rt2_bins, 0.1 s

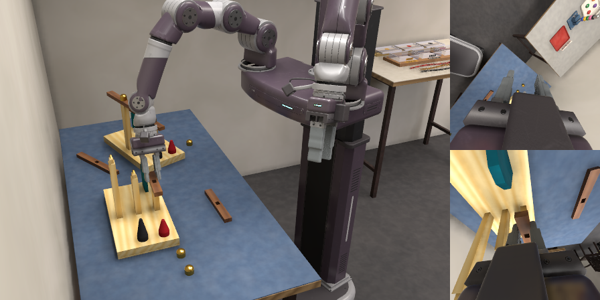R 530 -89 126, 9 32 -94, -96 27 0, 23. L 352 393 361, 27 20 -94, 90 31 32, 46. Base. Camera 1012 981 845, -50 -72 -48, -82 58 -1

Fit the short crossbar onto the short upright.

0 128 129 126 128 128 128 254 128 128 128 128 128 128 131 128 128 128
